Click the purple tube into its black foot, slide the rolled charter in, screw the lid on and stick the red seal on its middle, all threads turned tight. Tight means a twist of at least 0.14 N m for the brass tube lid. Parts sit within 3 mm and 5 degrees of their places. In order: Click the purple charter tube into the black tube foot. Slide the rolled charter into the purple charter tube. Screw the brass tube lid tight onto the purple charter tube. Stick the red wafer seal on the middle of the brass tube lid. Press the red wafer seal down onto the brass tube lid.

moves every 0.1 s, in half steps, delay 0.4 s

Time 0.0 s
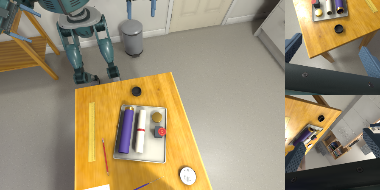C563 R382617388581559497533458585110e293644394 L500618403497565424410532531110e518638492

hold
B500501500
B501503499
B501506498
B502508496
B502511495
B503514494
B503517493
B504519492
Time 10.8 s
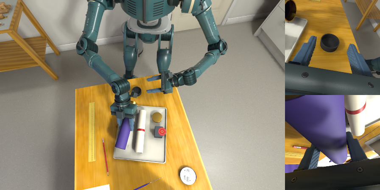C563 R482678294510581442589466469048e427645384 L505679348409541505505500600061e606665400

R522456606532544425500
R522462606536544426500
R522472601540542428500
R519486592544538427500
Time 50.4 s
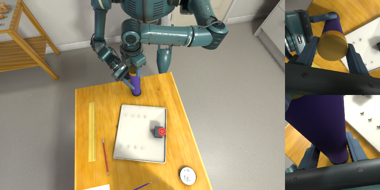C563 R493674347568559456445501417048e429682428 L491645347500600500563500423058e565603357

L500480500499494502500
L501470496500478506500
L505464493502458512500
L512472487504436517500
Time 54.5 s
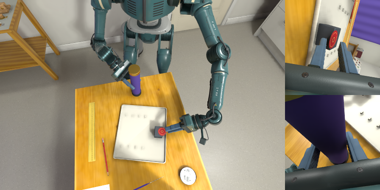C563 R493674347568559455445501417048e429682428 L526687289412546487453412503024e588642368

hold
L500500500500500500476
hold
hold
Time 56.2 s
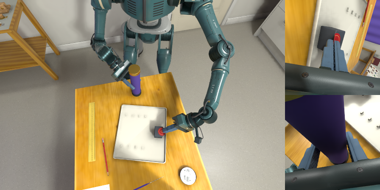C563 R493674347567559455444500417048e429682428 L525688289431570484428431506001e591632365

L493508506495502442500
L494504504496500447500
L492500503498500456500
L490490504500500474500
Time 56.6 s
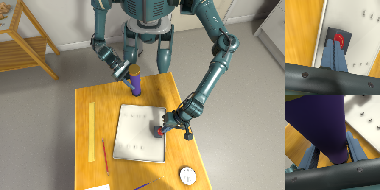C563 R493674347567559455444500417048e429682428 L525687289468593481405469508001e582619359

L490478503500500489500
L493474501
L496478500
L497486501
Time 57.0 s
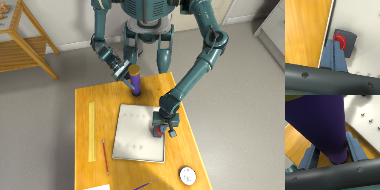C563 R493674347568559455444501417048e429682428 L524686289504597477401506509000e569614357

hold
hold
hold
hold
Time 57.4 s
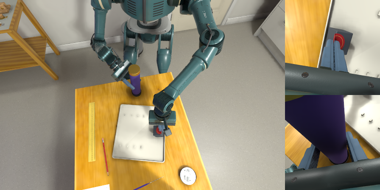C563 R493674347568559455445501417048e429682428 L523682289506597477401508508000e568612357

hold
L498494499
hold
hold
hold
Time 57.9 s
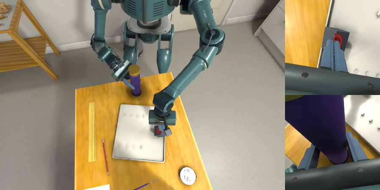C563 R493674347568559455445501417048e429682428 L523682289506597478401508508000e568612357

hold
hold
hold
hold
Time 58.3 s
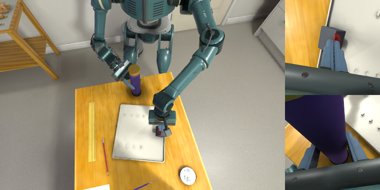C563 R493674347568559455445501417048e429682428 L522682289506597478401508508000e568612357

hold
hold
hold
hold
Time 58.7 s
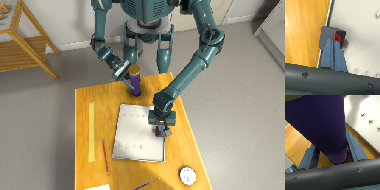C563 R493674347568559455445501417048e429682428 L522682289506597478401508508000e568612357

hold
hold
hold
hold
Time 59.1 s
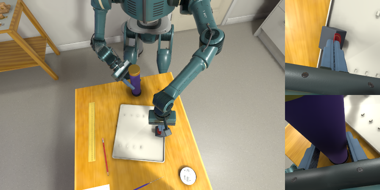C563 R493674347568559455445501417048e429682428 L522682289506597477401508508000e568612357

hold
hold
hold
hold
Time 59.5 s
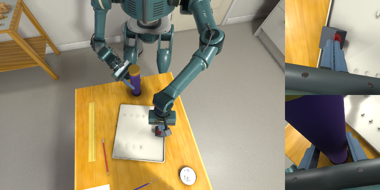C563 R493674347568559455445501417048e429682428 L522682289506597478401508508000e568612357

hold
hold
hold
hold
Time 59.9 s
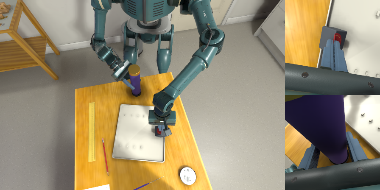C563 R493674347568559455445501417048e429682428 L522682289506597478401508508000e568612357

hold
R500500500500500500526
hold
hold
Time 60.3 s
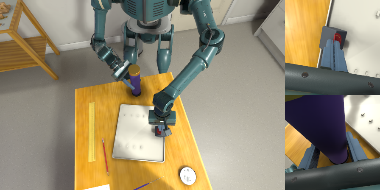C563 R493674347568559455445501417048e429682428 L522682289506597478401508508000e568612357

hold
hold
hold
hold
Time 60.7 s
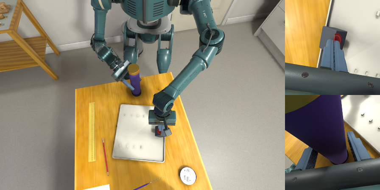C563 R493674347568559455445501417064e429682428 L522682289506597478401508508000e568612357

R494494504 L499494502
R487488510 L497494501
R475478518 L495494502498502499500
R462468526 L490494503499504502500
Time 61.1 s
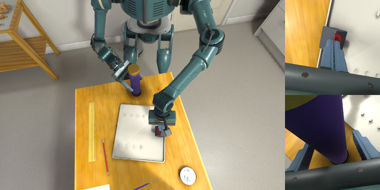C563 R493674347568559455445501417074e429682428 L522682289506597478401508508000e568612357

R452462522 L487492506500506504500
R447462509 L484492509500508504500
R445472480 L478492513501512507500
R447484449 L474494516502516512500
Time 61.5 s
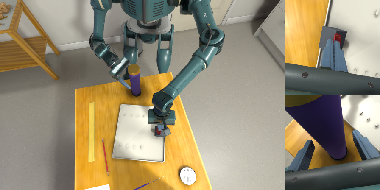C563 R487669350567559455444501417074e425681430 L521681289505597477401508510000e568612357

R458496423500498500500 L476496516501518513500
R468506407500496500500 L476494516503520514500
R484512401499492502500 L475494518504520512500
R504518400499490502500 L475496518504518512500
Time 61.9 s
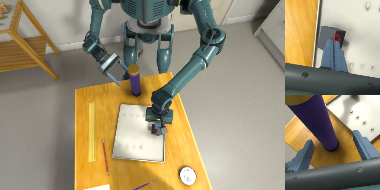C563 R475663346568559455445501417074e419677426 L516681292498598478402502519000e569612357

R526522409499488502500 L479496515502516512500
R545526419499488502500 L484494513501512509500
R562530432499492502500 L490494509501508507500
R576534444499494502500 L493496506500506504500
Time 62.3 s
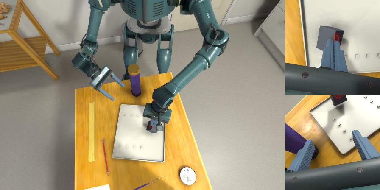C563 R472666325570559460450500414074e421671410 L511681296485597483406492533000e572614357

R578532456499494502500
R573530463499496502500 L499496502
R556522473
R536514484
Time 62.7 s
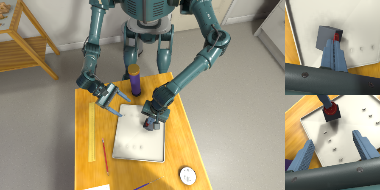C563 R484672309572560466457501410074e431664397 L508681298479597485409487540000e574615357

R518508492497498501500
R507504499
R502500501500500500500
hold
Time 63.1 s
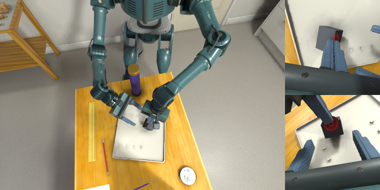C563 R497677303573560467459500409074e439661392 L508681298479597485409487540000e574615357

hold
hold
hold
hold
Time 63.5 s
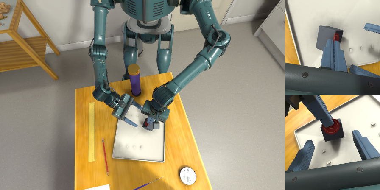C563 R497678302573560467459500409074e440661391 L508681298479597485409487540000e574615357

hold
hold
hold
hold
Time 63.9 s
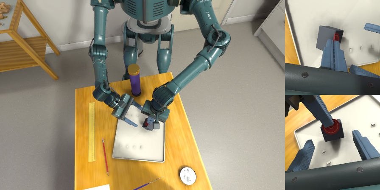C563 R497678302573560467459500409074e440661391 L508681298479597485409487540000e574615357

hold
L500498500
L503498499
L503500499
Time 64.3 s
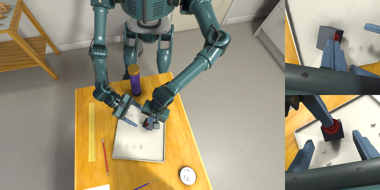C563 R497678302573560467459500409074e440661391 L508681298479597485409487540000e574615357

L504502500
L504502500
L503500499
L503500499
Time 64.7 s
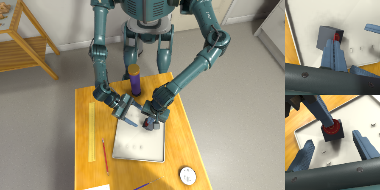C563 R497678302573560467459500409074e440661391 L509681297479597485409487540000e574615357

L499496502
hold
L500496500
hold
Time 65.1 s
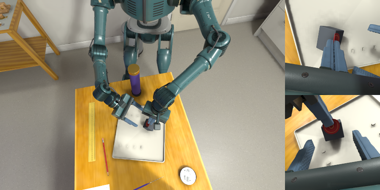C563 R497677302573560467459500409074e440661391 L509682297479597485409487540000e574615357

hold
hold
L503496497
L509498495
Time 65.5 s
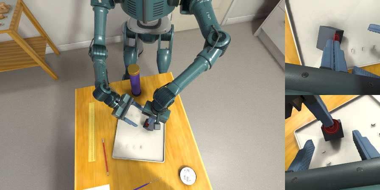C563 R497678302573560467459500409074e440661391 L509682297479597485409487540000e574615357

L516498493502500501500
R502500501 L520500493
R507506499 L521502491503500499500
R515512495 L521504491
R526520489500498500500 L518504492
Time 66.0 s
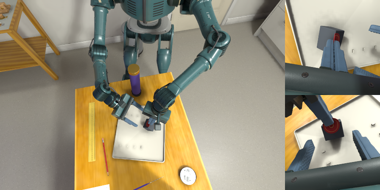C563 R497677302573560467459500409074e440661391 L510682297479597485409487540000e575616357

R536528484 L518506492
R541530484500498500500 L519508490
R539530483500498500492 L518508492
R536528484 L515506495
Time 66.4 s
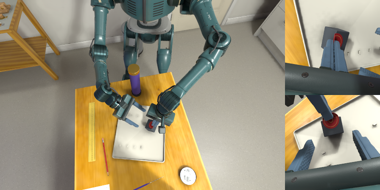C563 R500680302573560468459500409074e442660390 L515683295480597487409486540000e576617358

R532526489 L510504496
R528522490
R524520488
R518514492
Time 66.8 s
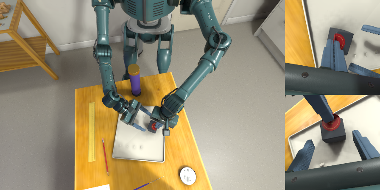C563 R509686298574560469461500408067e450656387 L519686293479597487409486540000e577618358

R510508496
hold
hold
R502498501
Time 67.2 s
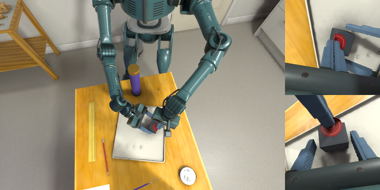C563 R515691295574560469461500408066e455653384 L519686293479597487409486540000e577618358

hold
hold
hold
R500500500500500500460 L502498501499500497500
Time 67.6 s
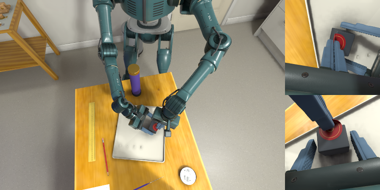C563 R515692295574560469461500408066e456652384 L519686293480597487409486540000e577618358

R499500497500500500460 L500498500496500494500
R499498497500500500460 L500498500495500491500
R500498500500500500460 L499498502496500490500
R502500501500500500490 L499500502496500490500
R499500502500500500490 L499500502497500492500
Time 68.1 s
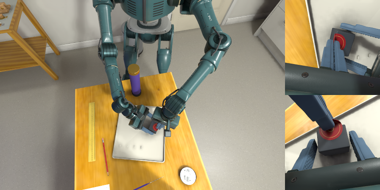C563 R516692295574560469461500408054e456652384 L520686293482597486409489540000e576618358

R500500500500500500490 L499498502499500493500
L499496502
L499492502
L497488501
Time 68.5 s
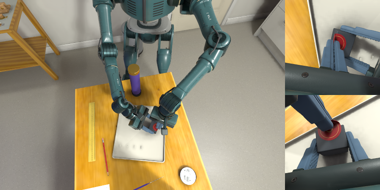C563 R515692294573560469461500408050e456652384 L520686293489598482409497541000e575616358

R500500500 L497486501
L499492502
L502492501500500500500
L500490500
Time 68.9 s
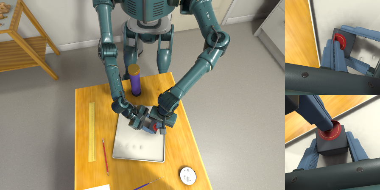C563 R515692294573560469461500408050e456652384 L519685293490598482408499540000e574615357

L500490500
L497490501
L497490501
L500490500
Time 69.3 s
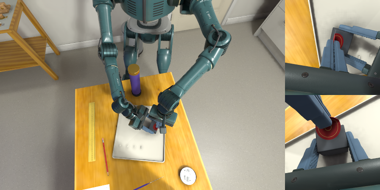C563 R515692294573561469461500408050e456652384 L519683293490598482409498540000e575614357

L500492500
hold
hold
hold
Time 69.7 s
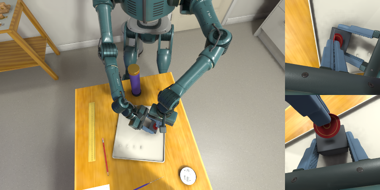C563 R515692294573561469461500408050e456652384 L519680293490598482409499540000e575613357

R500498500501500498518
hold
hold
hold
R497498503 L500492500
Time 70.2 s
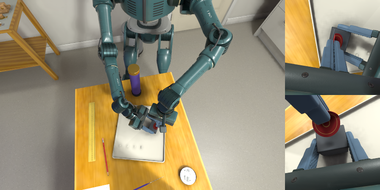C563 R515692294573560469461500408051e456651384 L519680293490598482409498540000e575613357

R489492506 L499478502500502500500
R474480511 L497456507500504500500
R457466515 L491436516502508501500
R444456523500502500500 L483420532503512503500
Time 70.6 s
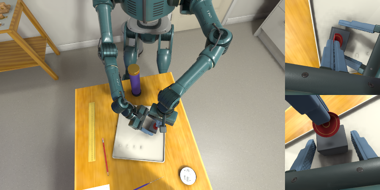C563 R515692294574560469461500408068e455652384 L519680293490598482409498540000e575613357

R435452528500508500500 L474410548503514503500
R425450530501514503500e443534535 L468408563503516503500
R418450532501518503500e444530538 L465412572503516503500
R414450532501522503500e443526540 L463416576504514501500
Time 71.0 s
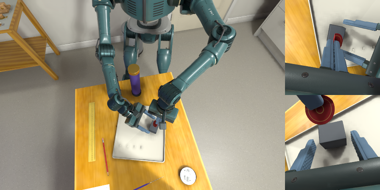C563 R508686297573560468460500408068e447658388 L517669296489598483410498544000e578606358

R412452531502526501500 L460420579502514501500
R415454530504526501500 L458426582501514503500
R422458529503522503500 L459430585503514503500
R440466521501518503500 L459440587505514504500
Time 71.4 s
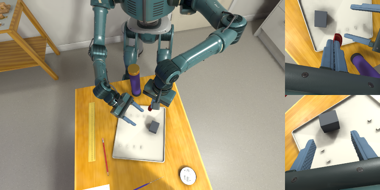C563 R491675305568562460450500413068e434665396 L510649310485598486416494554000e581596360

R460478514500512500500 L456456588505518504500e489470506
R480490507500506500500 L459480581502520505500
R491496501 L468506563502518505500
R498500499 L479522541503512503500
